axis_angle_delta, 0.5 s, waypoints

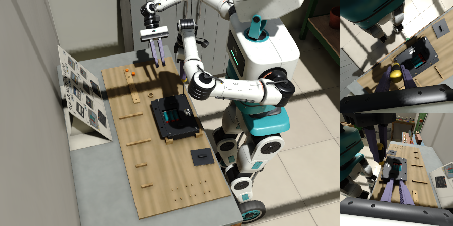R 426 -177 1048, -6 76 -64, 100 8 0, 20. L 337 -81 1064, 1 0 -100, 41 91 0, 33. Base. Camera 665 1165 2312, -13 -63 -76, -98 20 0

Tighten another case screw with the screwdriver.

right position: 0.0 0.0 0.0
left position: 0.1 0.0 0.4; rotation: -0.01 0.01 1.00 29.7; gripper: 0.0
base: 0.0 0.0 0.0
